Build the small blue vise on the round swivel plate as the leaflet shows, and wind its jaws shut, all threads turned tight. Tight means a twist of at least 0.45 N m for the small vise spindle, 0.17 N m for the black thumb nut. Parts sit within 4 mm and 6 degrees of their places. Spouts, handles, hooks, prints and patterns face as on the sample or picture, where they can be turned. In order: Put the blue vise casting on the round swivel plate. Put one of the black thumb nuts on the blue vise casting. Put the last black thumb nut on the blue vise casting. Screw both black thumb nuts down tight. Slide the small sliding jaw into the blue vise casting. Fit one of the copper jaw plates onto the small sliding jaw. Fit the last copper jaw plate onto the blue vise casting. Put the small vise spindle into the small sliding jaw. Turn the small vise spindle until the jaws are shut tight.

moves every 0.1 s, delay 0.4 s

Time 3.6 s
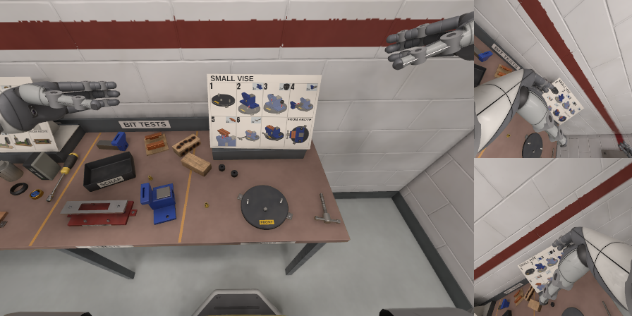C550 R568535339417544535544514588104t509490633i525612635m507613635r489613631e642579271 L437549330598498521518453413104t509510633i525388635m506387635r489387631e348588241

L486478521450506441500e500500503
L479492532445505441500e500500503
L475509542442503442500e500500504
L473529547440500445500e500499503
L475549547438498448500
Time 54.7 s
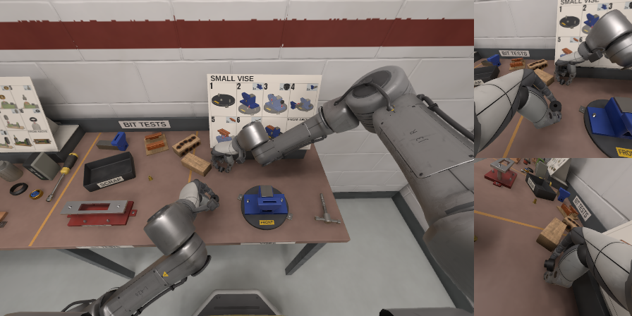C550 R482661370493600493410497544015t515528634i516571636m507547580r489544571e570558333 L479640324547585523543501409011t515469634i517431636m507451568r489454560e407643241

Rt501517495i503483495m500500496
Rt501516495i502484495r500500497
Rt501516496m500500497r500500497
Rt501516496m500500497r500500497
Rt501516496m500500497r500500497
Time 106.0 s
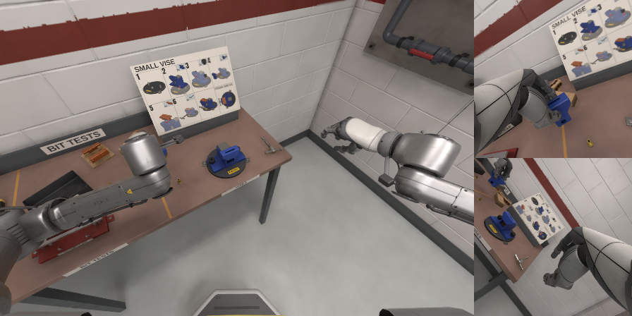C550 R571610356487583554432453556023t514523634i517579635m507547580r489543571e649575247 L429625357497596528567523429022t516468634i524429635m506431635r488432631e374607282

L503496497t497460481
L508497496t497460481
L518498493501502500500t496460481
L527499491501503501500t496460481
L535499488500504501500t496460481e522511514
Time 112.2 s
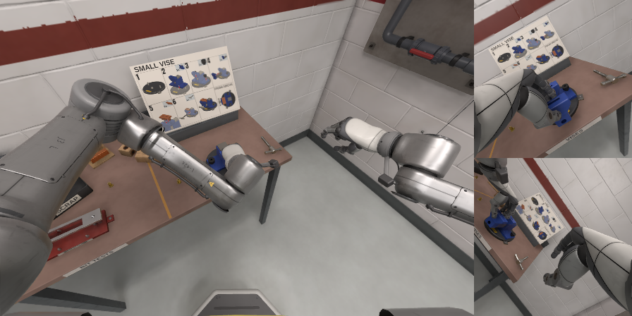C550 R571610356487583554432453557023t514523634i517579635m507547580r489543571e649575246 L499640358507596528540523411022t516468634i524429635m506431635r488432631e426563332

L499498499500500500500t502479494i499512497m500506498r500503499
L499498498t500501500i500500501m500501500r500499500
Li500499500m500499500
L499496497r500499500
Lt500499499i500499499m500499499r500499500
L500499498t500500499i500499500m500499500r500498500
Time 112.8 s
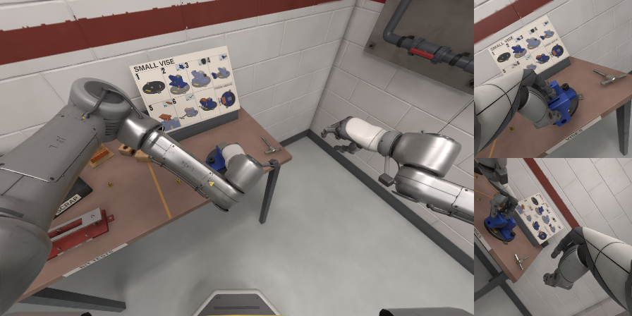C550 R571610356487583554432453557023t514523634i517579635m507547580r489543571e649575246 L499640358507596527540523411023t515469634i524429636m506431635r488432631e426562332

L500499498t499505500i500495500m500495500r500494500
L500498497t499509500i500491499m500490499r500491500
L500498497501500500500t498510500i500488499m500489499r500489500
L500498498503500502500t498510500i500489500m500489500r500489500
L500497499507499504500t499508501i500492501m501492501r501491500
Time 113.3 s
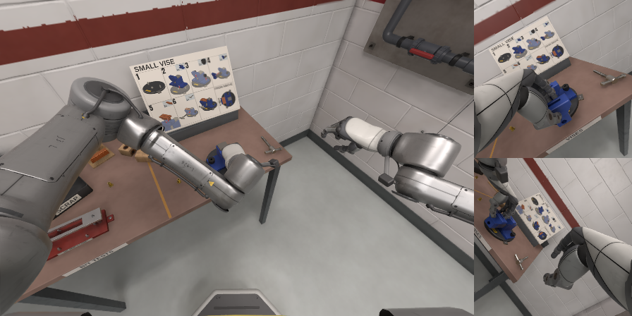C550 R571610356487583554432453557023t514523634i517579635m507547580r489543571e649575247 L499639358507596528540523411029t515471633i524425636m506427636r488428632e426562332

L502495499512499507500i501497500m501496500e523502502
L502495499515498509500i501501500m500499500
L503495499516498509500i500502500
L501495501513499507500
L498496504509500505500
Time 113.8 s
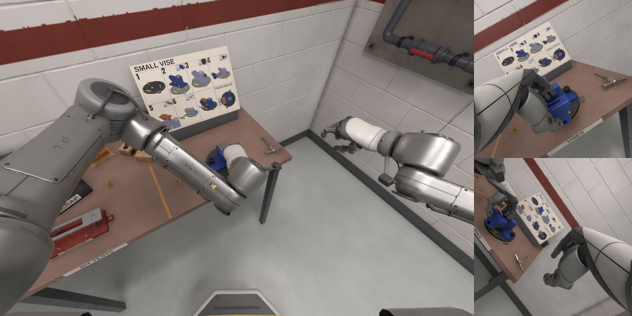C550 R571610357487583554432453557023t514523634i517579635m507547580r489543571e649575247 L500638358503594534539530413057t513485634i524411636m506413635r489413632e428563332

L495497507505500503500
L493499509
L493499510e497493501
L493499510
L493500510t501496500
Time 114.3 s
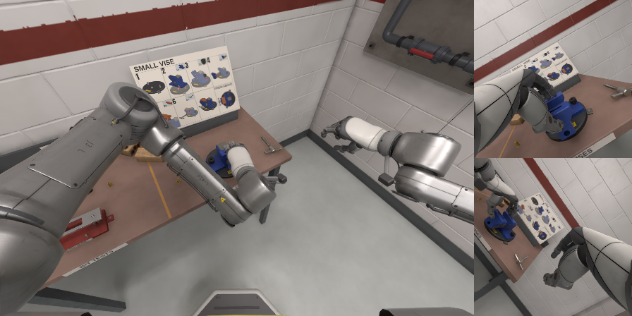C550 R571610357487583554432453557023t514523634i517579635m507547580r489543571e648575247 L499635360491584554535554423058t513486634i525412636m506412635r489412632e439565332

L493501508t501493500
L494501507501499501500t502490500
L495502505t502489500
Lt502488500
L497501502501500500500t502488499
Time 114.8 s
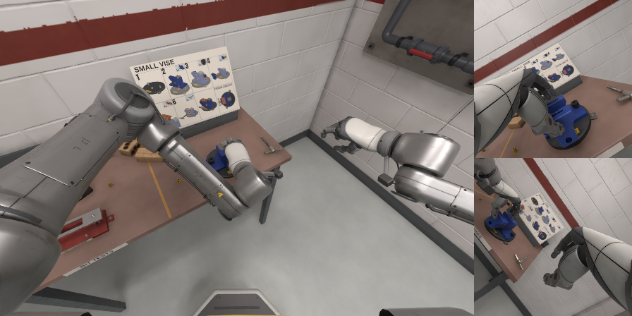C550 R571610357487583554432453556023t514523634i517579635m507547580r489543571e648576247 L497635365491584554535553423064t511493634i525412636m506412635r489412632e436563333

L497500501
Lt502490499
hold
Lt501493500
hold
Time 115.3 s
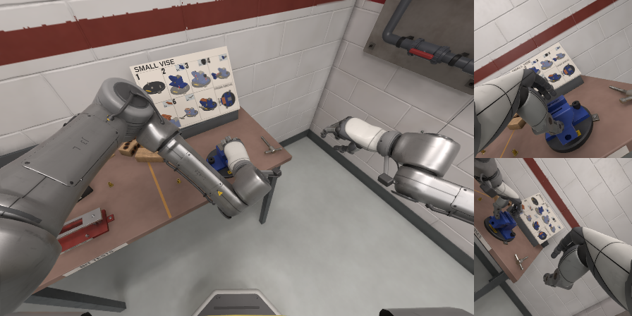C550 R571610357487583554432453557023t514523634i517579635m507547580r489543571e648575247 L496636366490583554535554424058t513486634i525412636m506412635r489412632e437563333

hold
L499498498t501497500
L500497497
L502491495t500499500
L503484493
L502478493t499503500e500486502
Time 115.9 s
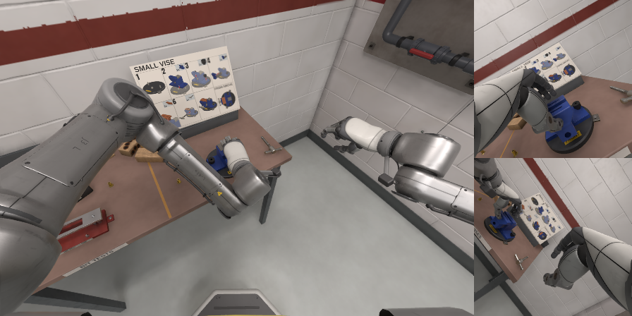C550 R571610357487583554432453557023t514523634i517579635m507547580r489543571e648575247 L496636366490583555535554424054t513482634i525412636m506412635r489412632e437563333

L502476494t499505500e501485502
L501478496e500488501
L500484497e499491501
L499490499
L499496499
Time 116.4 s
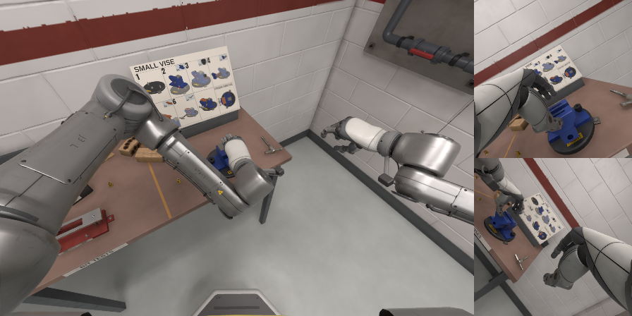C550 R571610356487583554432453556023t514523634i517579635m507547580r489543571e648575247 L498629364490583555535554424054t513482634i525413636m506412635r489412632e437559333

hold
hold
hold
hold
hold
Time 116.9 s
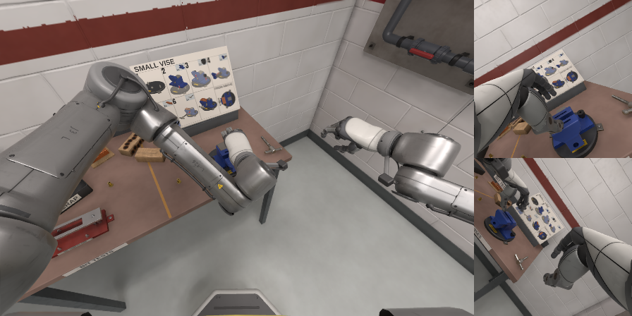C550 R571610357487583554432453556023t514523634i517579635m507547580r489543571e648575247 L498623363490583555535554424057t513486634i525413636m506412635r489412632e436556334

L498500499
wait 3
Li500499500
Lt499504501i499495501m500508497r499502499
Lt498512501i496486501m499527483r499520492
Lt497519500i494480499m500537463r499537473
Lt497519499i493482498m501528455r500539449
Lt498513498m501513466r502522451
Lm501503483
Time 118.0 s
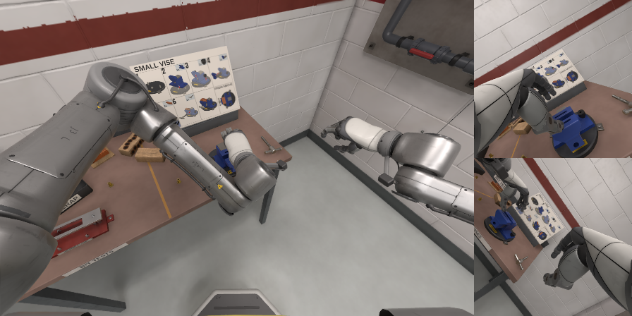C550 R571610357487583554432453557023t514523634i517579635m507547580r489543571e648575247 L498623363490583555535554424060t512491635i523406637m506424630r488419629e436556334

Lm500501494
Lm500500497
Lr500500499
hold
hold
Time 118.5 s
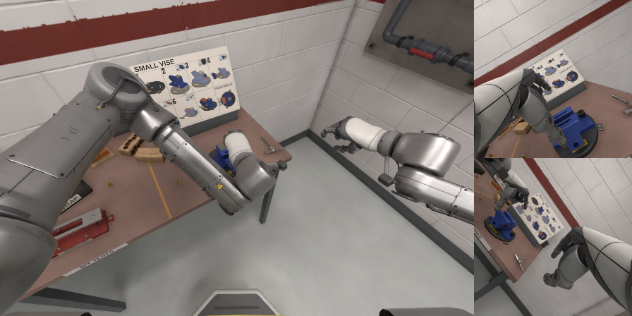C550 R571610357487583554432453557023t514523634i517579635m507547580r489543571e648575247 L498623363490583555535554424073t509510633i516388634m507453582r489457572e436556334

L496498500t501495501i500505501
L490496501500501501500t500492502i500509502r500500499
L481493502499503503500t501497501i500504501r500499500
L473492504498504505500t500499500e476482499
L463491506498505506500e469475498
L455491508497506507500i500499500e461470495
L449494509497507508500r500501500e456472491
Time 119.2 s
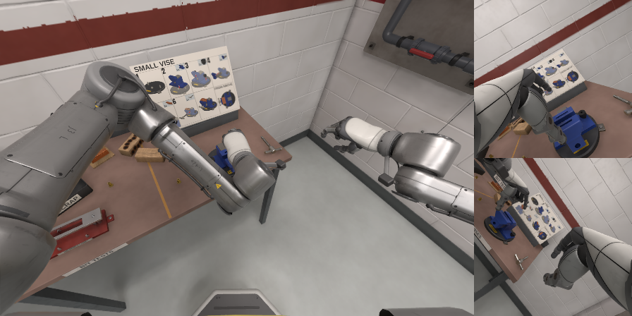C550 R571610357487583554432453557023t514523634i517579635m507547580r489543571e648575247 L496623363490583555535555424067t509506634i516393635m506453580r489457571e434555334

L446495510497507508500e455471488
L445501509496507508500e450485483
L446502509496507508500e441500477
L446506509496507508500e440507473
L445506510497507508500e442507469
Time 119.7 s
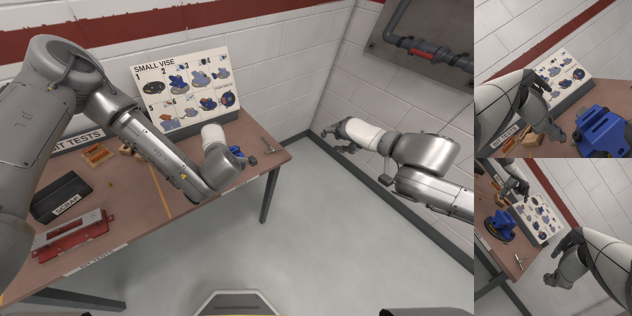C550 R571610357487583554432453556023t514523634i517579635m507547580r489543571e648575247 L474619368485584552519554418066t509505634i516393636m506453580r489456571e412540330

L446508509497507508500e447507467
L447510509496507508500e452505466
L447511510496507507500e458502466
L447512509496507507500e462501466
L447512509496508507500e470499469
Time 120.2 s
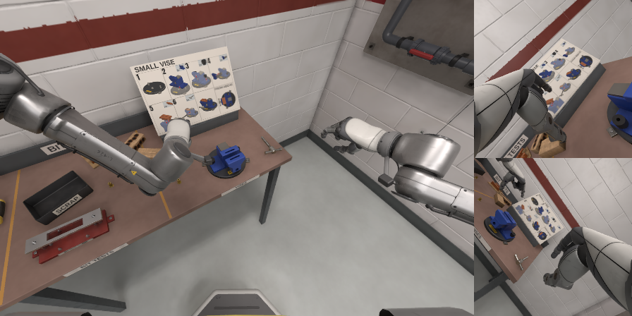C550 R571610356487583554432453556023t514523634i517579635m507547580r489543571e649575246 L447622373479585549500550413066t509505634i516393636m506453580r489457571e383541316

L447512509496508507500e472500469
L448513509496507507500e476502472
L448513509496507507500
L448513510496507507500
L448514509495507507500
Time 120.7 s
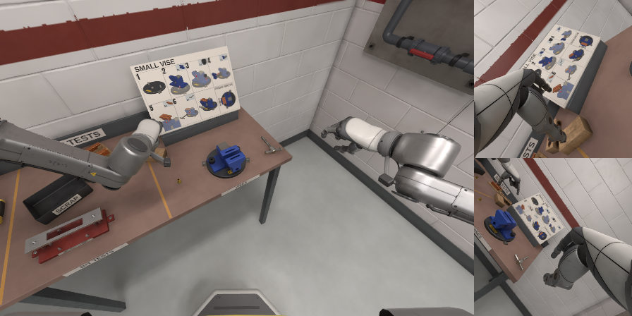C550 R571610357487583554432453556023t514523634i517579635m507547580r489543571e649575247 L422628378473585546484543411066t509505634i516393636m506453580r489457571e368541303

L448514509495507507500e493500489
L448513509495507507500
L449512510495507507500
L449512509495507507500
L452512509495507507500
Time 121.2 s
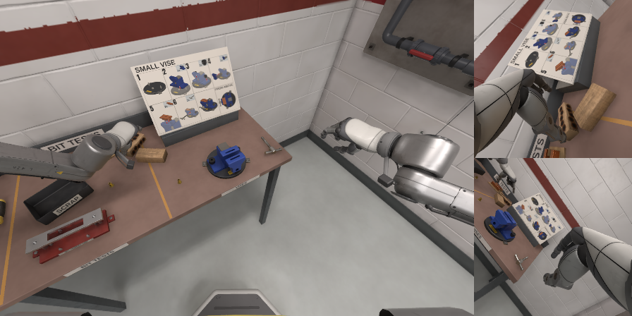C550 R571611357487583554432453556023t514523634i517579635m507547580r489543571e649576247 L392636384467584542466531411066t509505634i516393636m506453580r489457571e358543289

L455511508495507506500
L460509508495506505500
L463508505496504505500
L466506504497504505500
L469504505498504504500
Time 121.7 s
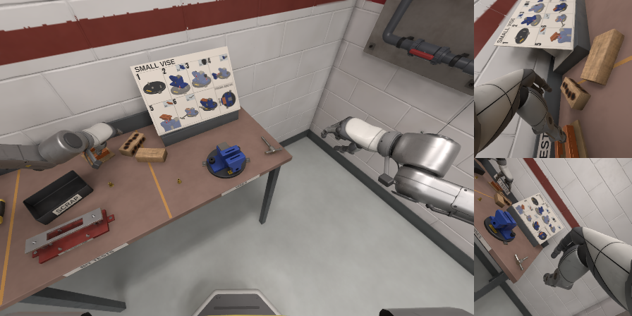C550 R571610357487583554432453556023t514523634i517579635m507547580r489543571e649575247 L367643389462583540451518415066t509505634i516393636m506453580r489457571e354551283

L470504506498504504500
L477502505498503503500
L485501503499502502500
L492499502
L498499500500500501500
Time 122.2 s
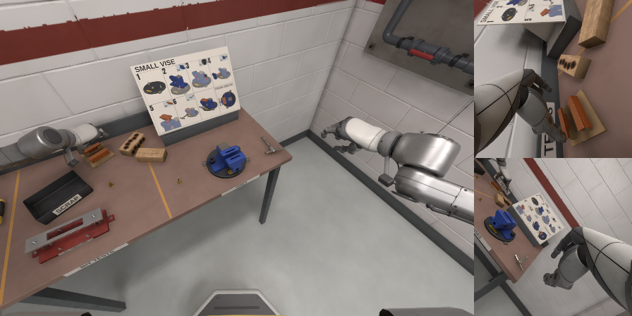C550 R571610357487583554432453556023t514523634i517579635m507547580r489543571e649575247 L349647392458583537444508418066t509505634i516393636m506453580r489457571e352570276

L500498499
hold
hold
hold
hold
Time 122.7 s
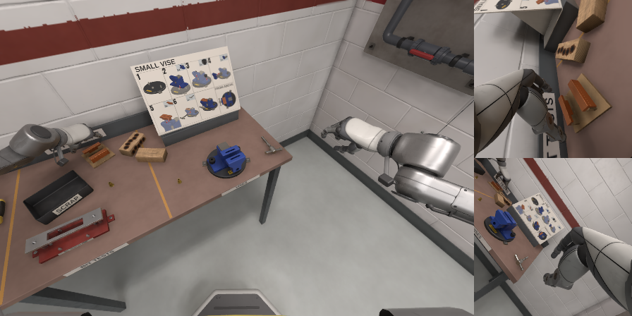C550 R571610357487583554432453556023t514523634i517579635m507547580r489543571e649575247 L342648393457583536441504419066t509505634i516393636m506453580r489457571e354576277

L502498500
L502497500
hold
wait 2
L500502500t501497500i500503500
L500505500t501496500i500504500
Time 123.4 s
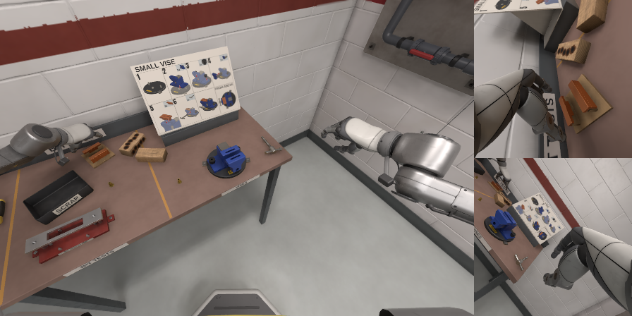C550 R571610357487583554432453557023t514523634i517579635m507547580r489543571e649575247 L342648394457583536441504419066t509505634i516393636m506453580r489457571e354576277

L499510501t501496500i500504500
L497513502t501496500i500504500
L497515502t500496501i500504501
L497513502t500484501i500516501m500500497r500499498
L499509501t500499500i500500499m500500501r500499500
L500504500t499494500i500504500m501500500r500500499
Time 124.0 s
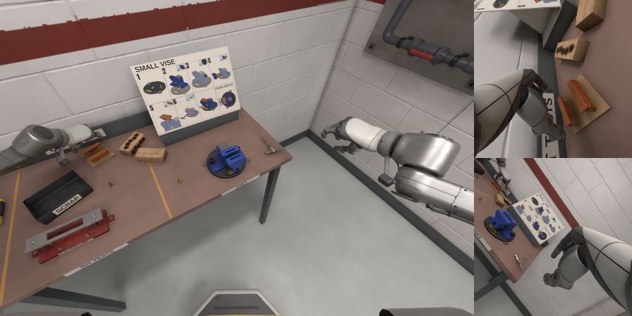C550 R571610357487583554432453557023t514523634i517579635m507547580r489543571e649575247 L342650394457583536441504419060t510501634i516397636m506453580r489457571e355578278

L500502499t500487499i501510500m500500497r500500497
Lt500504499i500496499m500500501r500500501
Lt499506499i500493499m500500502r500500502
Lt499507499i500492499
Lt500503500i500497500
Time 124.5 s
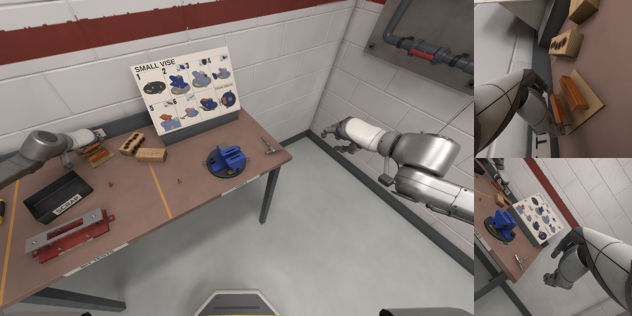C550 R571610357487583554432453556023t514523634i517579635m507547580r489543571e649575247 L340656395457583536441504419048t511494635i516405636m507453580r489456570e359585279

hold
L500498498t500499500i500501500
hold
L500498498
hold
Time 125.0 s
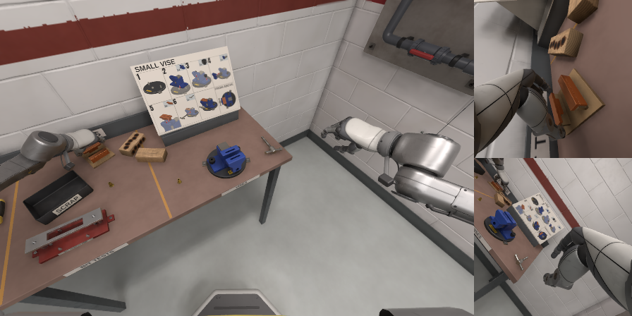C550 R571610357487583554432453557023t514523634i517579635m507547580r489543571e649575247 L340657395457583536441504419057t510499634i516399635m507453580r489456571e359585279

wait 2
Lt501496500i500504500
Lt501494500i500505500
Lt501494500i500505500
Lt501494500i500505500
Lt500499500i500505500
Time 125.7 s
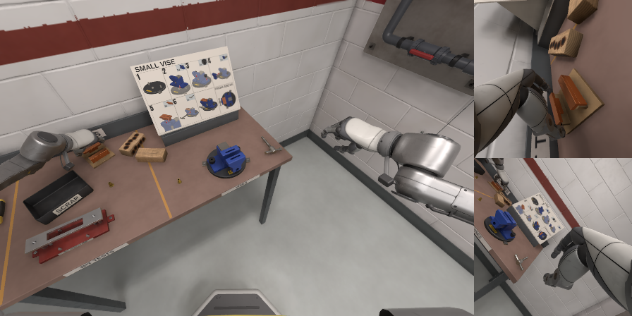C550 R571610357487583554432453557023t514523634i517579635m507547580r489543571e649575247 L340657395457583536441504419056t511498634i516400635m507453580r489456571e359585279

Lt500489500i500511500m500500499r500500499
Lt501477499i501522499m500500496r500500497
Lt502467496i502531496
Lt502468495m500500496r500500497
Lt502467495i503531496m500500497r500500497
Lt502467495m500500497r500500497
Lt502468495m500500497r500500497
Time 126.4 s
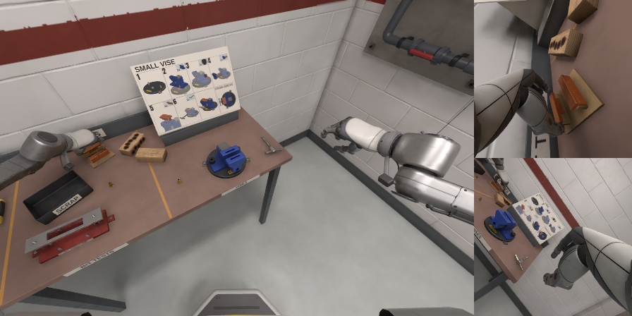C550 R571610357487583554432453556023t514523634i517579635m507547580r489543571e649575247 L340657395456583536441504419045t512491634i516407635m507453577r489456569e359585279

Lt502468495m500500497r500499497
Lt502468495m500500497r500499497
Lt502468495m500500497r500499497
L501500499t502468495m500500497
Lt502468495m500499498r500499498
Lt502468495m500499498
Lt501468495m500499499r500498499
Lt501468495
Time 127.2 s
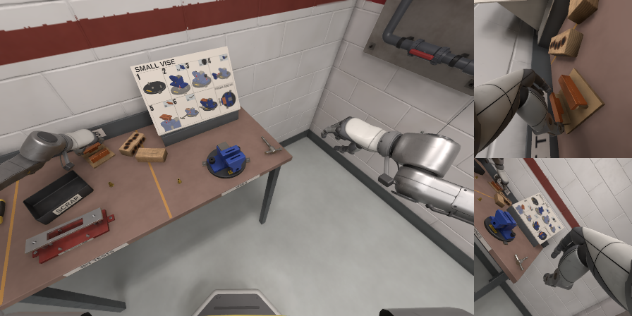C550 R571610357487583554432453556023t514523634i517579635m507547580r489543571e649575247 L340656395457583536441504419044t512491634i517407635m507453570r489455562e359585279

Lt501468495
L501498499t501468495
L501495499t501468495
L501490499t501468495
L502484499t502468495i502531495
L507478498t502468495
L514476497500501500500t502468495
L526478495500502500500t502468495
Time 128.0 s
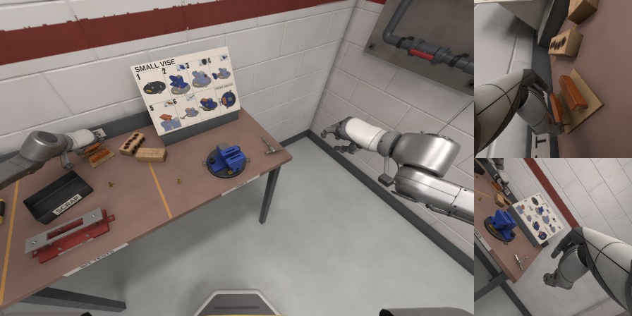C550 R571610357487583554432453557023t514523634i517579635m507547580r489543571e649575247 L340656395457583536441504419045t512491634i517407636m507452568r489453560e358583279

L535482493500503500500t502468495
L545485491500503500500t502468495
L549487490500504499500t502468495
L542489491t502468495
L532492493499502499500t502468495e507466519
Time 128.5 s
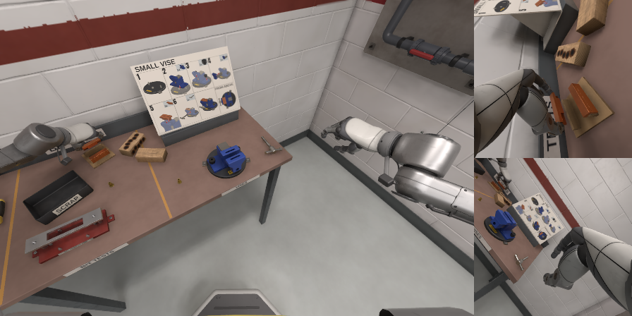C550 R571610357487583554432453557023t514523634i517579635m507547580r489543571e649575247 L346647394457582537440504420045t512491634i517407635m507452568r489453560e354573278

L527493494499502500500t502468495
Re499500502 L526495493498502499500t502468495e508479514
Re500500501 L532492493499502499500t502468495e500501500
Re499501502 L543491490499502500500t502468495e493522488
L550486490501502501500t502468495e493533485
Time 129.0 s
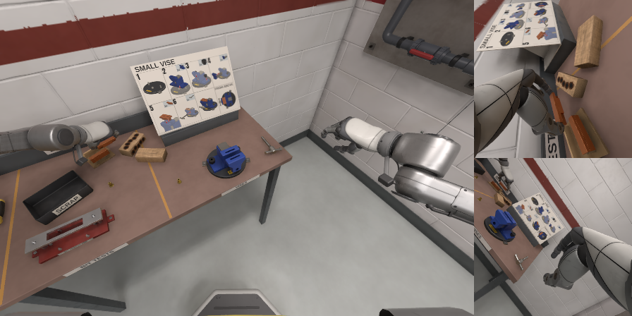C550 R571610357487583554432453557023t514523634i517579635m507547580r489543571e649575247 L367642390459582539436505423045t512491634i517407635m507452568r489453560e355549285

L555486489500503501500t502468495e496539488
L555487489500504500500t502468495e501542493
L555488489500504500500t502468495e505540498
L554487489501504500500t502468495e508538501
L554487489501504500500t502468495e512537506
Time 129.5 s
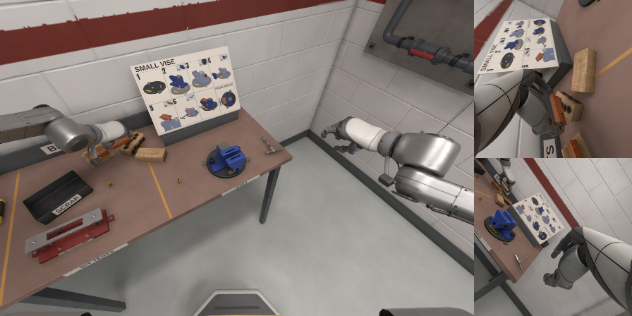C550 R571610357487583554432453556023t514523634i517579635m507547580r489543571e649576247 L387638386461583540432504427045t512491634i517407635m507452568r489453560e353558281

L554488489500504500500t502468495e516539509
L555488490500504500500t502468495e522545511
L555489489500504499500t502468495e528549512
L555489489500504500500t502468495e534551513
L555489489500504500500t502468495e540551514
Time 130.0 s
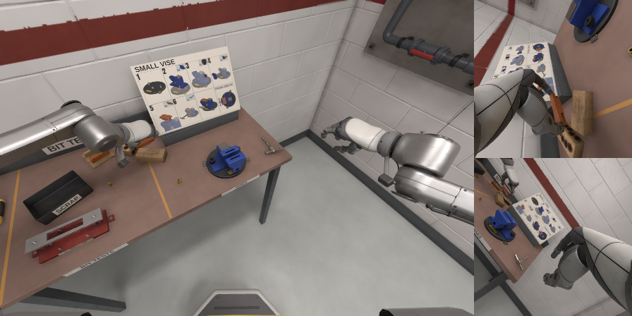C550 R571610357487583554432453557023t514523634i517579635m507547580r489543571e649576247 L415633381464583543427504431045t512491634i517407635m507452568r489453560e357577281

L555490488500504500500t502468495e546550513
L555491488500504500500t502468495e552548512
L555492488500504500500t502468495e552540513
L554493489500504500500t502468495
L554493489501504500500t502468495
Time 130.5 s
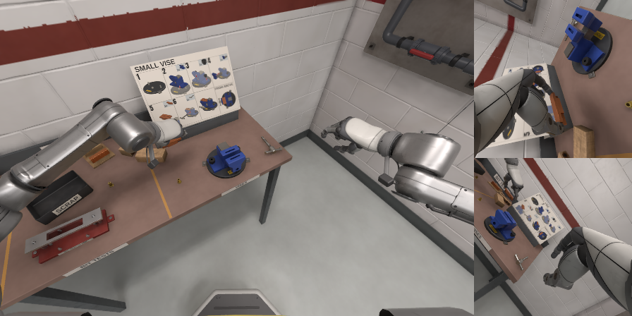C550 R571610357487583554432453557023t514523634i517579635m507547580r489543571e649575247 L443627376467583545423504437045t512491634i517407635m507452568r489453560e375603287

L554495489501504500500t503468495
L554497489500504500500t503468495e538505519
L549500489500504500500t503468495e535503517
L542503491500503499500t503468495e530504512
L532505493500502499500t503468495e524505506
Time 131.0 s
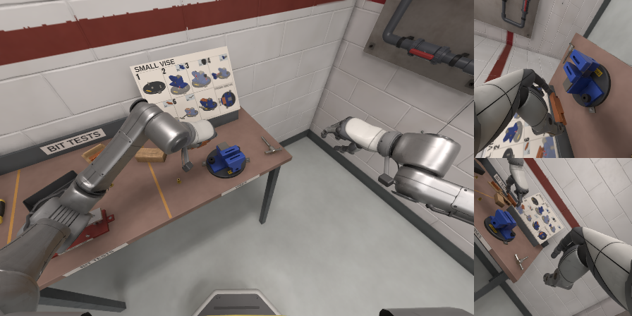C550 R571610357487583554432453557023t514523634i517579635m507547580r489543571e649576247 L468625371470583547419504442045t512491634i517407635m507452568r489453560e394615293

L522506494500502499500t503468495e517504502
L512506495t503468495
L504505497t503468495
L500503499t503468495
Lt503468495
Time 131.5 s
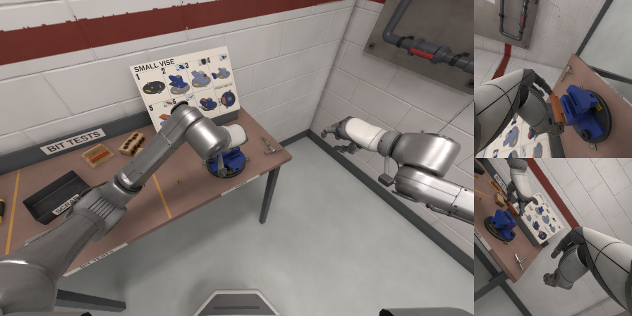C550 R571610357487583554432453557023t514523634i517579635m507547580r489543571e648576247 L493626366473583548416504446045t512491634i517407635m507452568r489453560e412618300

Lt503468495
Lt503468495
Lt503468495
Lt503468495
Lt503468495
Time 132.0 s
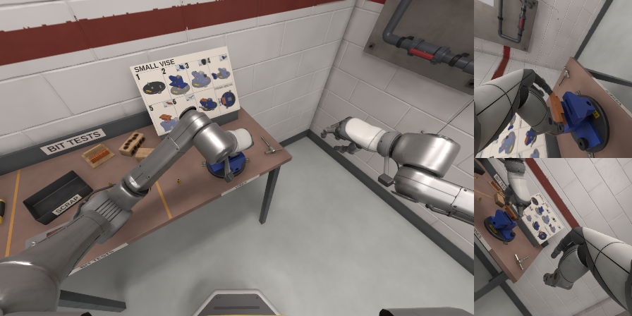C550 R571610357487583554432453557023t514523634i517579635m507547580r489543571e648576247 L496629366474583549415504447045t512491634i517407635m507452568r489453560e413619300

L498498499t503468495
Lt503468495
Lt503468495
Lt503468495
Lt503468495
Lt503468495
L499500499501500500500t503468495
L498501499502499501500t503468495
L498502499t503468495
L498503499502499500500t503468495
L499504499t503468495
L499505498t503468495e498500500
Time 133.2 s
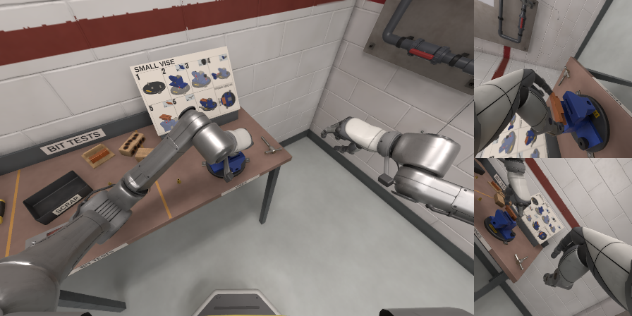C550 R571610357487583554432453557023t514523634i517579635m507547580r489543571e648576247 L495629366474583549415504447045t512491634i517407635m507452568r489453560e412619299

L499505499t503468495e497497502
L499505499t503468495e497496502
L499504499t503468495e497496502
L499504498t503468495e497497503
L499504499500500500500t503468495e497497503
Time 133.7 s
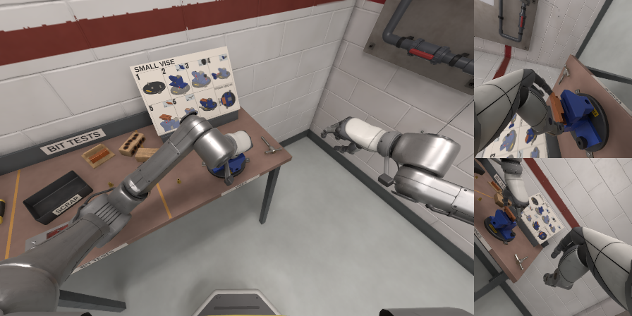C550 R571610357487583554432453557023t514523634i517579635m507547580r489543571e649576247 L495631366472582551416505446045t512491634i517407635m507452568r489453560e411619298

L499504499t503468495e497496503
L499504499t503468495e497495503
L499505498t503468495e497496502
L499505499t504468495e497497502
L499505499t503468495e498498501
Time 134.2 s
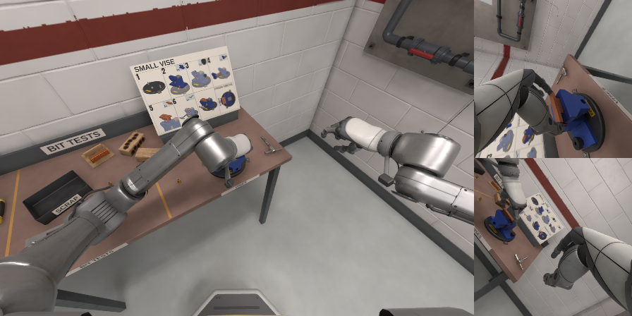C550 R571610357487583554432453557023t514523634i517579635m507547580r489543571e649575247 L495634366472582550416505446045t512491634i517407635m507452568r489453560e409618299

L499502499t503468495
L499499499t503468495
Lt503468495
Lt503468495
Lt503468495
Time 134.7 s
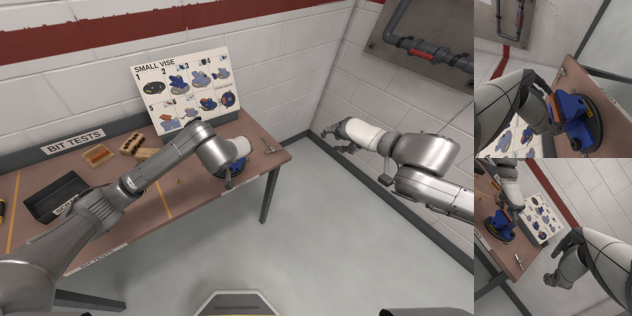C550 R571610357487583554432453556023t514523634i517579635m507547580r489543571e649576247 L495636366472582551416505446045t512491634i517407635m507452568r489453560e408616300

Lt503468495
Lt502474497i501525497
Lt501490500i500510500
L499499499t500501500i500499500
L499498499
Le503503498
L499497500t500501500i501500500
Lt500502500i500498500
L499496499t499506500i500494500m500501503r500501503e502502500
L499495499i499495500m500501507r500501505e504504499
L500493500498500499500t499503500m500502508r500501506e507504499
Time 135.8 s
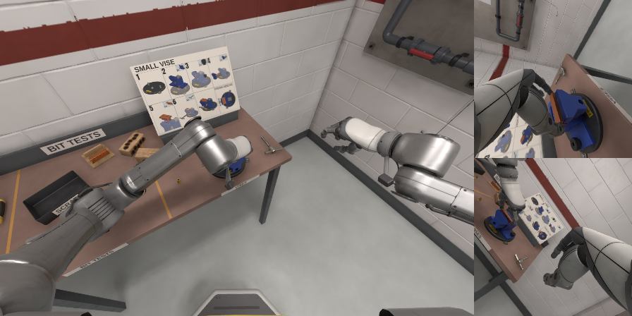C550 R571610357487583554432453557023t514523634i517579635m507547580r489543571e649576247 L495636366472582550416505446048t511493634i517405635m507452568r489453560e409617300

L503491501496500498500m500501507r500501506e511503501
L507491504491500495500m500500505r500502505e518504502
L510494507487500493500m500499504r500502504e520501506
L512496509485500491500
L513496509484500491500
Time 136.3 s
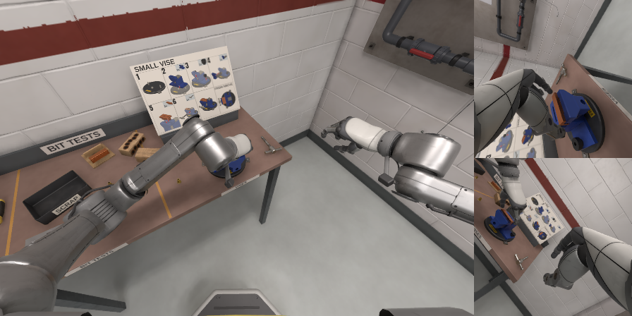C550 R571610357487583554432453557023t514523634i517579635m507547580r489543571e649576247 L495634366473582550416505446056t511498634i516400635m507453574r489454565e410618299

L512496508485500491500r500500501
L512496507486500491500
L508498505489500493500
L505498503493500496500
L501502502497500498500
